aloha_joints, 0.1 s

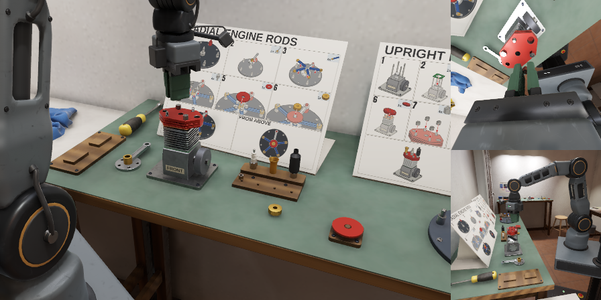R joints -26 7 103 0 69 -147, 425 175 198, 0 0 -100, -13 -99 0, 9. Torso joints 462. Base. Camera -5 -469 488, 57 66 -48, 76 -65 2
[-0.451, 0.131, 1.803, -0.006, 1.206, -2.563, 0.10, 0.462, 0.000, 0.000, 0.000]

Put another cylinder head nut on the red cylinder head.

[-0.501, 0.127, 1.820, -0.003, 1.195, -2.808, 0.06, 0.461, 0.000, 0.000, 0.000]
